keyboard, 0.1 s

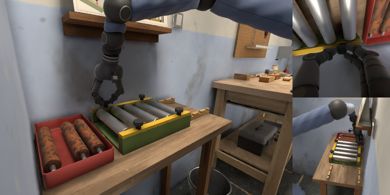R -172 197 641, -21 94 27, -90 -8 -42, 21, tips 0 -23 176, 15 22 178, -15 19 178. Base. Camera 298, 1 27 96, 100 -2 0

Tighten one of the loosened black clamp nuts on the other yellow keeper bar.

> k2 e10 j3 x16
